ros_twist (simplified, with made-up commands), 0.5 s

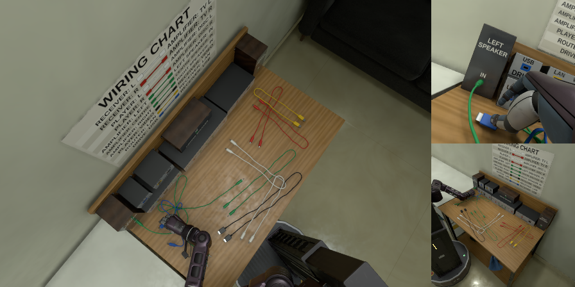R 298 -559 37, 48 -45 -76, 8 -83 55, 9, tips 12 24 104, 13 55 106, 5 36 62, -8 34 56, -17 33 50. Base. Camera 81 -462 1240, -15 -19 -97, -79 62 0

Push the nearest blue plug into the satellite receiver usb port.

twist: {linear: {x: 0.002, y: 0.003, z: -0.031}, angular: {x: -0.07, y: 0.00, z: 0.06}}
gripper: {position: 0.009}
thumb: {thumb_x: 0.000, thumb_y: 0.000, thumb_z: 0.000}
index: {index_x: 0.000, index_y: 0.000, index_z: 0.000}
middle: {middle_x: 0.000, middle_y: 0.000, middle_z: 0.000}
ring: {ring_x: 0.000, ring_y: 0.000, ring_z: 0.000}
little: {little_x: 0.000, little_y: 0.000, little_z: 0.000}
cmd_vel: {linear: {x: 0.000, y: 0.000}, angular: {z: 0.000}}
